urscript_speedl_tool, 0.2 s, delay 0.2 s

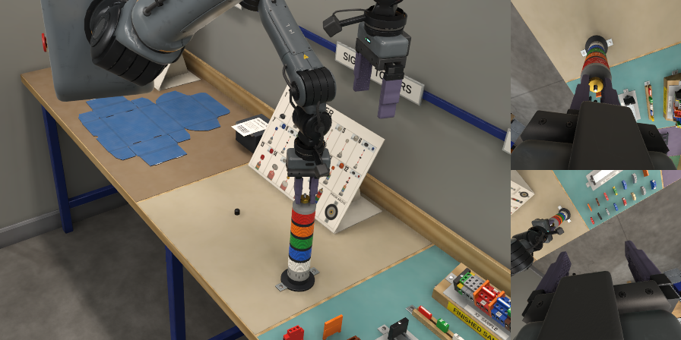R 222 515 1017, 0 100 0, 27 0 -96, 94. L 142 895 1239, 0 100 0, 100 0 5, 23. Base. Camera 1160, 2 55 83, 100 -3 0

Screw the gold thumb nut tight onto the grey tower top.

speedl(in_tool([0.000, 0.000, 0.000, 0.00, 0.00, 0.00]), a=5) # right
rq_move(0) # right
speedl(in_tool([-0.003, -0.001, 0.000, 0.01, -0.01, -2.10]), a=5) # left
rq_move(165) # left
set_base([0.000, 0.000, 0.00])
